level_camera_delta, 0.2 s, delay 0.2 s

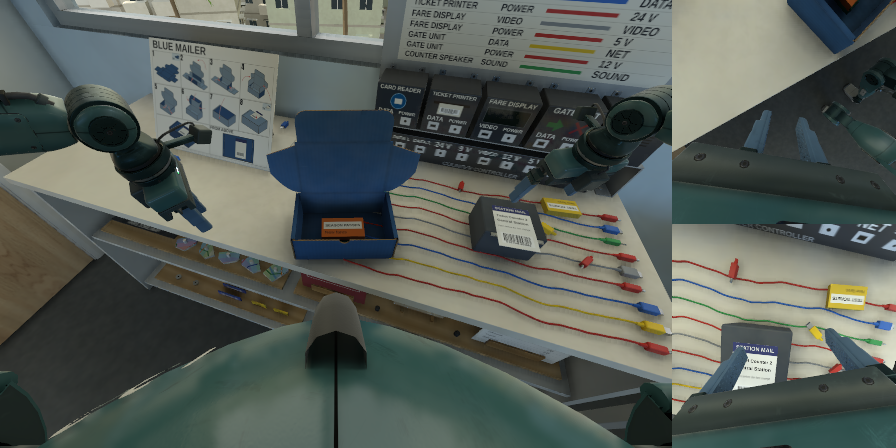R 435 384 409, 4 96 27, 99 -7 10, 109. L -249 366 326, 13 98 13, 49 5 -87, 36. Base. Head 0 50. Camera 1257, 0 77 64, 100 0 0

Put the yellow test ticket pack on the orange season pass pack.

R606532529509532506500 L500500500
